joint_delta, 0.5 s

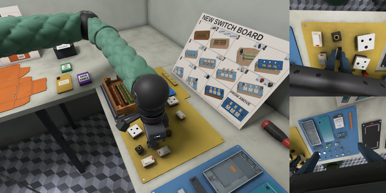R joints 93 60 -83 114 -85 98 -126, 703 -315 233, 0 0 -100, 0 -100 0, 110. L joints 78 35 -91 123 -103 89 76, 584 24 27, 0 0 -100, 22 98 0, 13. Torso joints 613. Base. Camera 459 -242 489, 28 69 -67, 90 -42 -6

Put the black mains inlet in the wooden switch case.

L512503513507519512501487 B500500500
